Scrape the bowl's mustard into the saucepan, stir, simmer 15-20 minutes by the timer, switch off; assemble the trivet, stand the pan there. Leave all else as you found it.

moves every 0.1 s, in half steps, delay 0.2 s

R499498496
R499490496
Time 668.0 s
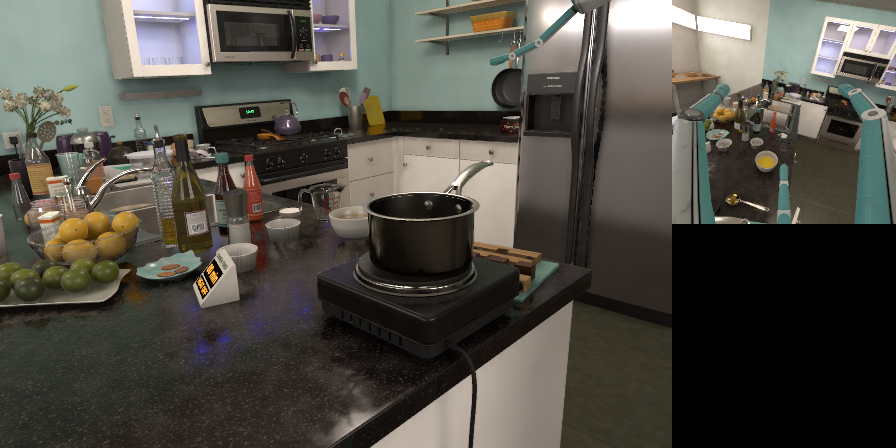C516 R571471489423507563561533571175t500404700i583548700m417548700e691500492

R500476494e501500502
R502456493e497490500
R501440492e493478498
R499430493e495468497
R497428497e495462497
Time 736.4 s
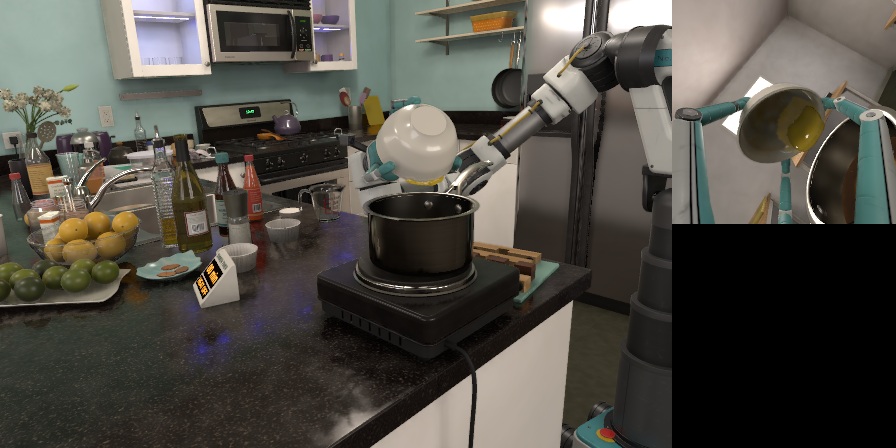C516 R528523432520472406506596473107t500441698i550531699m448534699e581560558

hold
hold
hold
R504496496512500503500
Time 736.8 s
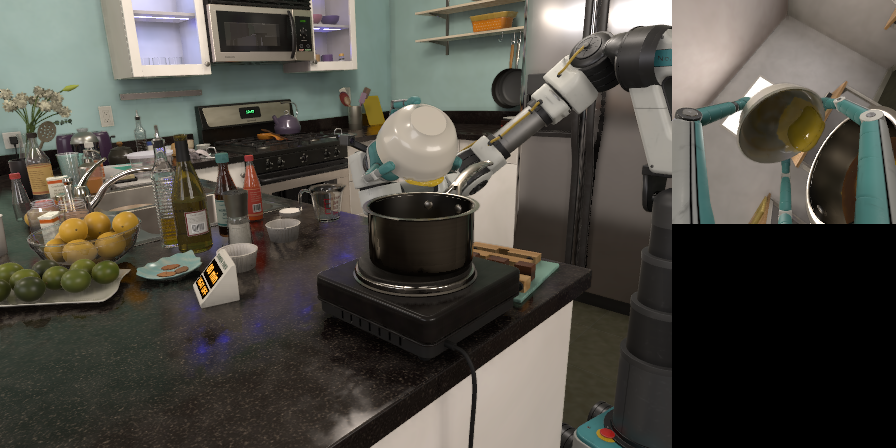C516 R528523432520472406506596473107t500441698i550531699m448534699e581560558

R505496494525500507500
R505494492537500510500
R505494492541500510500
R505496494533500507500
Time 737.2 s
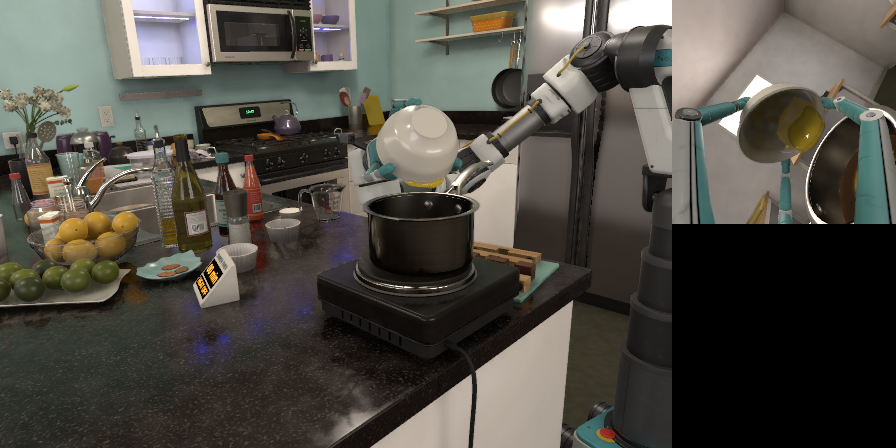C516 R529524431521480404504598480107t500441698i550531699m448534699e578555561

R504496496518500504500
R504498500492500499500
R504498504471500493500
R501498506457500490500e542570460
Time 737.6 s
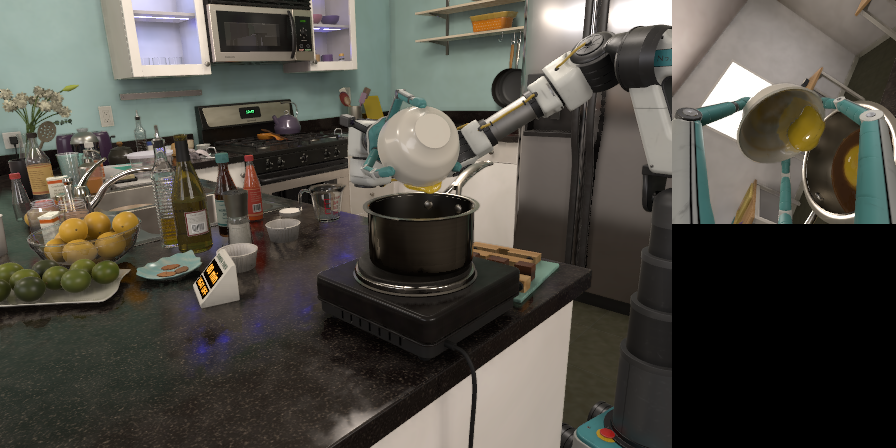C516 R529525431521496402501600496107t500441698i550531699m448534699e574548565

R501496506455500489500
hold
R502496502488500499500
R504496498512500503500
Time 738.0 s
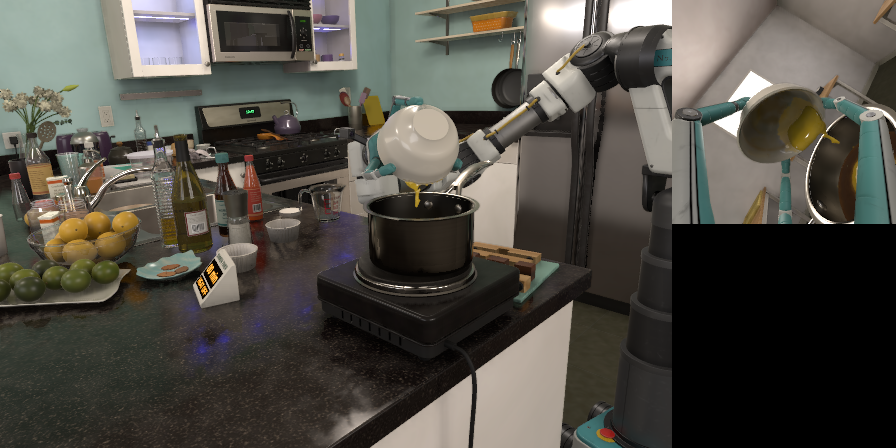C516 R529523432521475406506597475107t500441698i550531699m448534699e580559559

R505496494531500507500
R507496493543500510500
R505496492545500510500
R504496496529502507500
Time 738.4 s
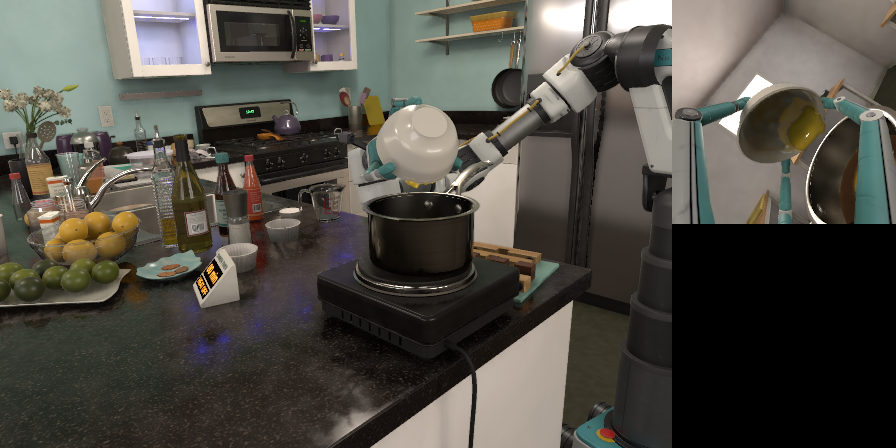C516 R529524431521481404504598481107t500441698i550531699m448534699e577553562

R502496500506502503500
R504498502482500496500
R504498504465500492500
R502498504455500489500
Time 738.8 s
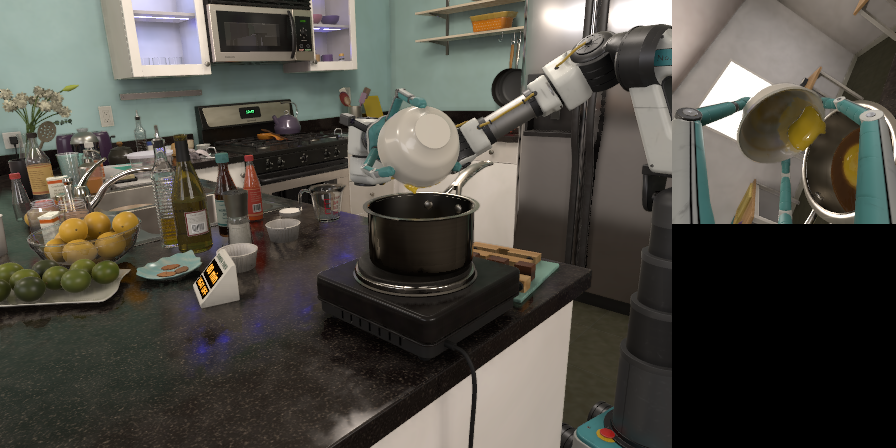C516 R529524431521495402501600495107t500441698i550531699m448534699e574548565

R501498506455500489500
R502496504474500495500
R502496500498500500500
R504494496523500506500
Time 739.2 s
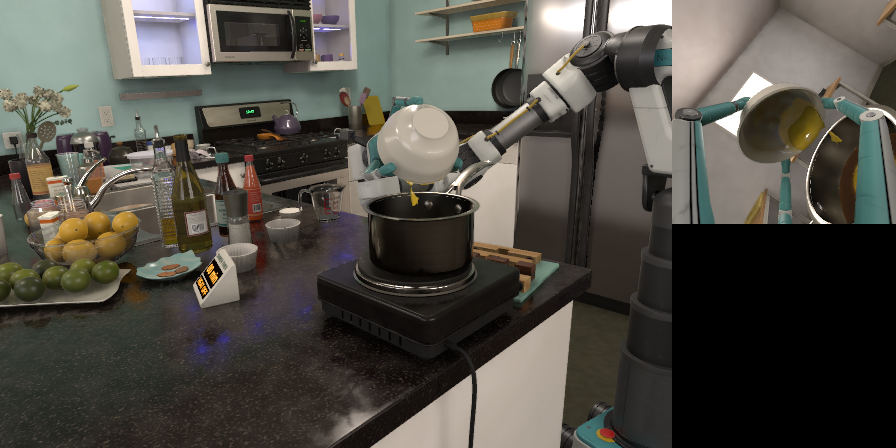C516 R529523432521472406506596473107t500441698i550531699m448534699e581560558

R505496494539500508500
R507496493545500510500
R505496492543502510500
R504498496521500506500
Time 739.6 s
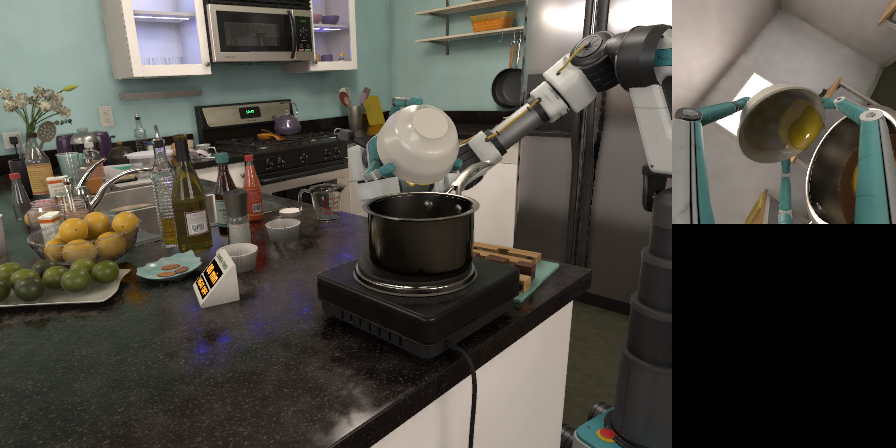C516 R529524431522484404504599484107t500441698i550531699m448534699e576552563

R502496500496500500500
R502498504473500493500
R501498506459500490500
R503498506453500489500
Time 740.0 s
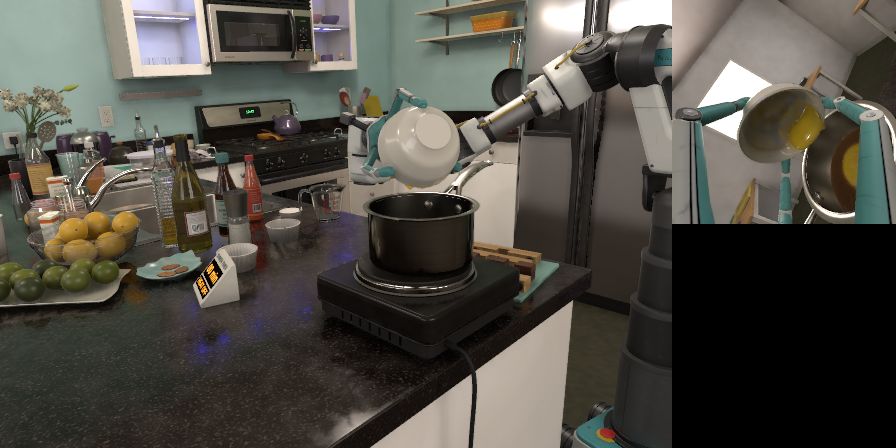C516 R529525431522494403501600494107t500441698i550531699m448534699e575550564

R503498506457500492500
R502498502482502496500
R502496498510502503500
R504494496533500507500
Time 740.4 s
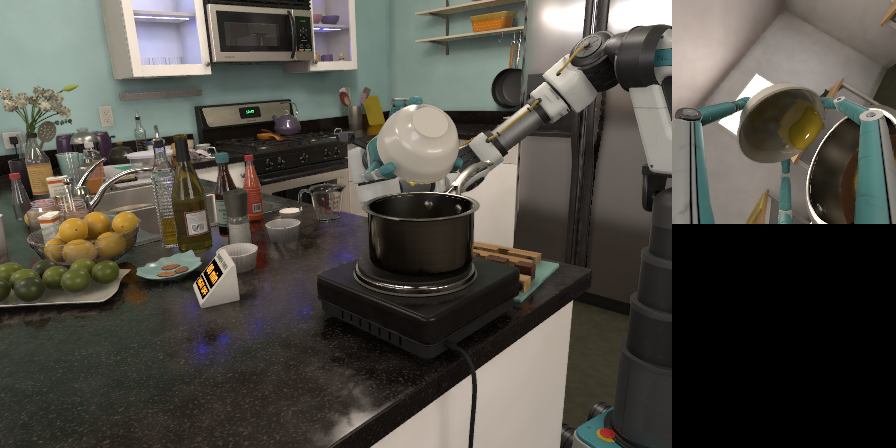C516 R529523432521470407506596471107t500441698i550531699m448534699e582561557

R505494494543500510500
R505496492545500510500
R505498492537500508500
R504498498514500503500e484470515
